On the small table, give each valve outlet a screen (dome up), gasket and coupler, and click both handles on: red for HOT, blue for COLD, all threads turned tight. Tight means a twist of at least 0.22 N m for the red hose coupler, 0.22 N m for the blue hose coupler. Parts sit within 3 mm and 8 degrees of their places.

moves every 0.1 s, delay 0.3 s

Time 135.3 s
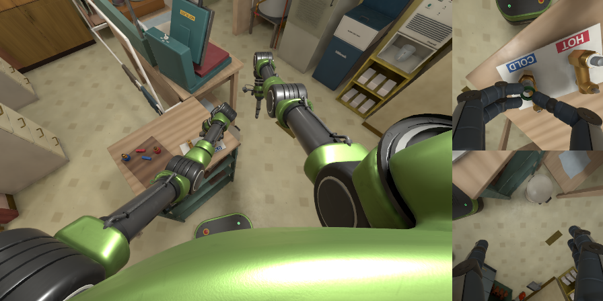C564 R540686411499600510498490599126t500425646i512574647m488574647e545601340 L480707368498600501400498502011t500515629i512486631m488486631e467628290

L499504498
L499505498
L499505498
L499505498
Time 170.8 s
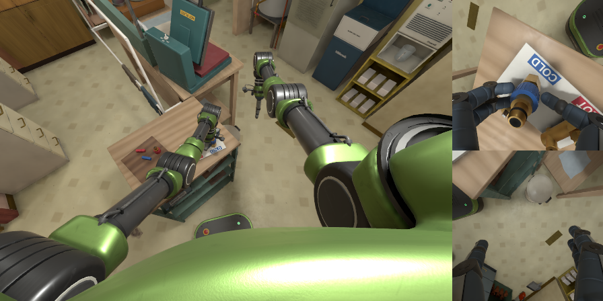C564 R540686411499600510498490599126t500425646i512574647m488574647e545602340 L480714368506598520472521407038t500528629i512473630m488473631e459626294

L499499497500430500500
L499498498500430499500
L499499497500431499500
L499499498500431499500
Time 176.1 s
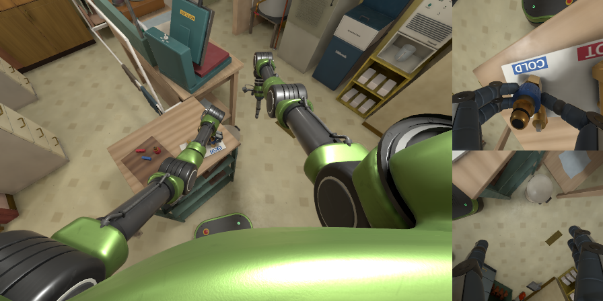C564 R540686411499600510498490599126t500425646i512574647m488574647e545602340 L481714368521598497403521508027t500524628i512480630m488481630e460631288

L499498498502570500500
L499499499502570499500
L499498499502569499500
L499498499502561499500
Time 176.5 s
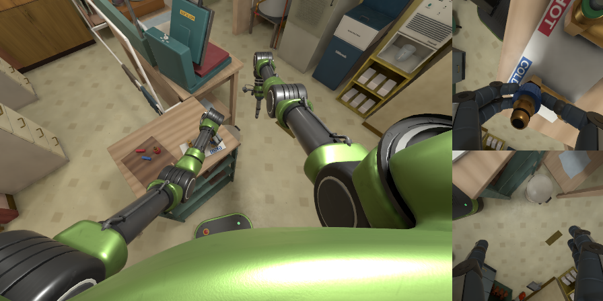C564 R540686411499600510498490599126t500425646i512574647m488574647e545602340 L481714367513598483435522573027t500525628i512481630m488481630e459635283

L499498500502549499500
L499498500502532499500
hold
L499498500501507498500
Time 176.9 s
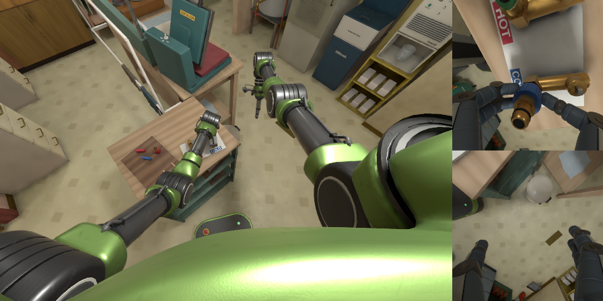C564 R540686411499600510498490599126t500425646i512574647m488574647e545602340 L480714367499598478496522598027t500525628i512481630m488481630e457637280

hold
hold
hold
L499498500500498499500t500493498i500506497m500506498
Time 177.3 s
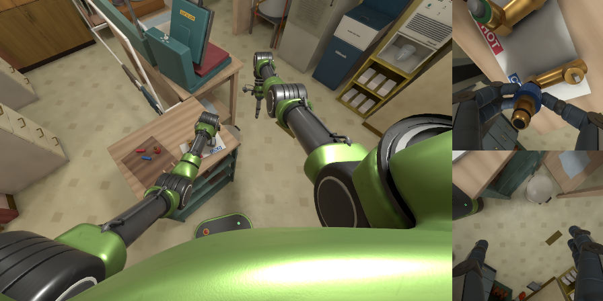C564 R540686411499600510498490599126t500425646i512574647m488574647e544601340 L480714367496598479511521597027t500525628i512481630m488481630e456638280

L499498499500497499500t500498499i500502499m500502499
L499498499500496499500t500501500i500499500m500499500
L499498499501495499500t500502500i500498500m500498500
L499499500501495499500t500503500i500497500m500497500
L500499500501494499500
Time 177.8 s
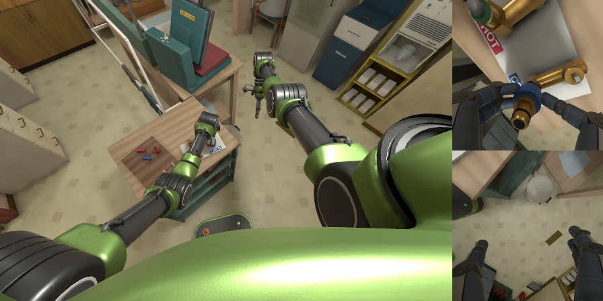C564 R540686411499600510498490599126t500425646i512574647m488574647e544601341 L480714367497598479510521597028t500526628i512481630m488481630e456638280

L500498500500492499500i500498500
L500497499500487500500t500499500
L500497499500477500500t500497500
L500498499500466500500
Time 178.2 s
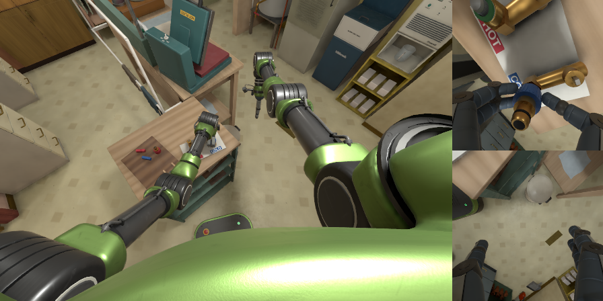C564 R540686411499600510498490599126t500425646i512574647m488574647e545601341 L480714368499598479505521598034t500529629i512478630m488478631e456638280

L500498498500453500500
L499498498500442500500
L499499499500435500500
L498499499500432501500
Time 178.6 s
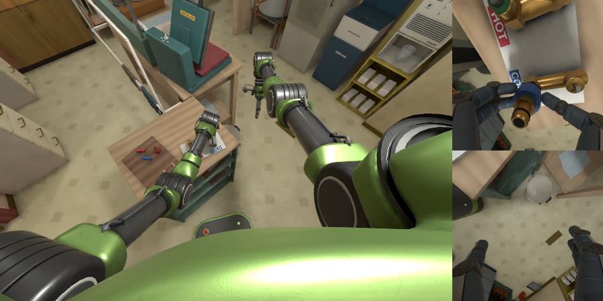C564 R540686411499600510498490599126t500425646i512574647m488574647e545601341 L480714368504598479479521595033t500527629i512477630m488477631e457637281

L499499499500431501500t500498499
L499498499501430501500
L499498499501430501500
L498499499500430501500
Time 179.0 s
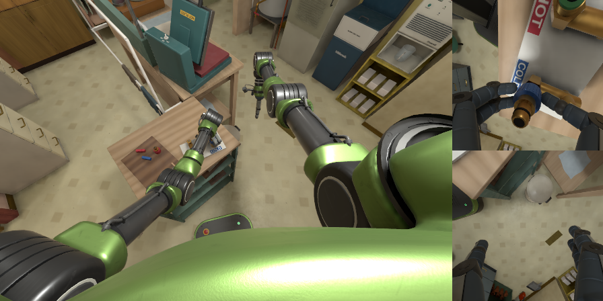C564 R540686411499600510498490599126t500425646i512574647m488574647e545601340 L481714367517598486423522560033t500527629i512477630m488477631e459634284

L498499499500430501500m500500499
L498499499499430501500
L498498498500430501500
L498498498500430500500
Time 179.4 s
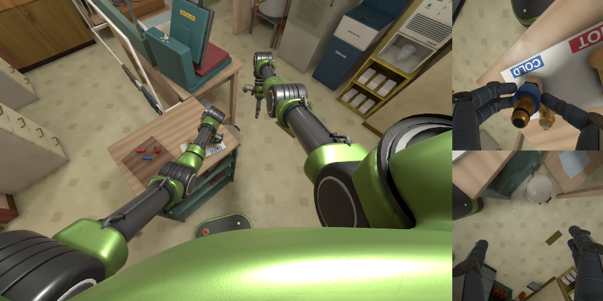C564 R540686411499600510498490599126t500425646i512574647m488574647e545602340 L481714368521598502403522490032t500526628i512477630m488477631e461630290

L499498498500430500500
L498498498499430500500m500501500
L499498498499430500500
L498499497499430500500
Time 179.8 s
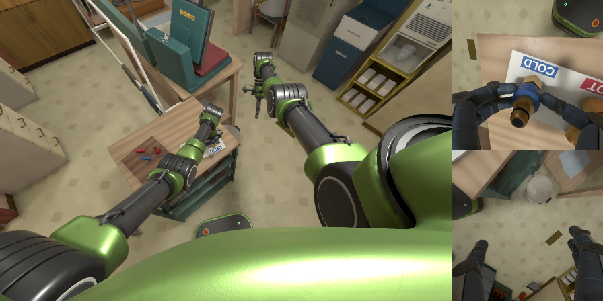C564 R540686411499600510498490599126t500425646i512574647m488574647e545601340 L481714368514598516437522425032t500526628i512477630m488476630e460627293

L499499498500431500500t500501500
L499499497500431500500
L499499497500430499500
L499498497500430499500
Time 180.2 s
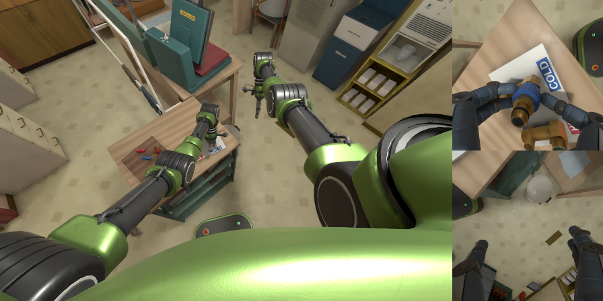C564 R540686411499600510498490599126t500425646i512574647m488574647e545602340 L480714369499598521507521403032t500526628i512477630m488477630e459627294

L499499497500430499500
L499499498500430499500t500499500
L499499498500430499500
L500498498500430499500
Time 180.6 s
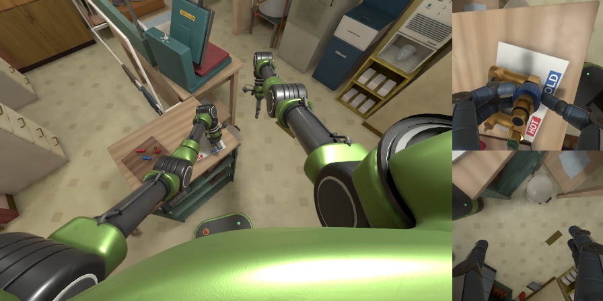C564 R540686411499600510498490599126t500425646i512574647m488574647e545601340 L480714368484598515572522434033t500527628i512477630m488477630e456631290

L500499498500430499500
L500499498501430499500
L500499499501430499500
L500499499501432499500
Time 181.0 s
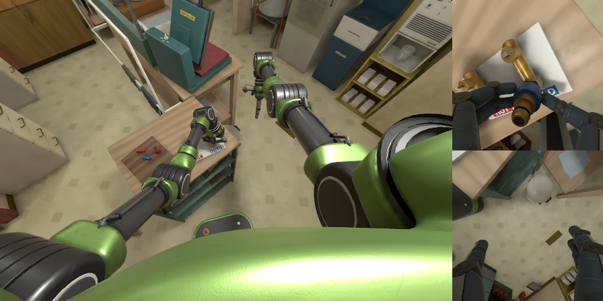C564 R540686411499600510498490599126t500425646i512574647m488574647e545601341 L480713368478598500598522502033t500527628i512477630m488477630e455635285

L500499499501440499500
L500499499501451499500
L500499499501468500500
L500499499
